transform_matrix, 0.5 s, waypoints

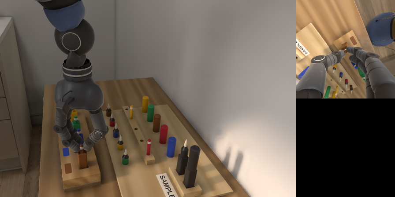R 630 -135 111, 0 0 -100, -93 36 0, 6, tips 0 -12 176, 15 11 178, -15 22 178. Camera 718 -651 517, 11 87 -47, 99 -9 6
matrix: -0.356 -0.934 0.003 0.630 -0.934 0.356 0.001 -0.135 -0.002 -0.003 -1.000 0.111; gripper: 0.006; thumb: 0.000 -0.012 0.176; index: 0.015 0.011 0.178; middle: -0.015 0.022 0.178

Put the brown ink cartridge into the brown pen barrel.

matrix: -0.356 -0.935 0.005 0.631 -0.935 0.356 0.001 -0.135 -0.003 -0.004 -1.000 0.111; gripper: 0.007; thumb: 0.000 -0.013 0.177; middle: -0.015 0.023 0.178
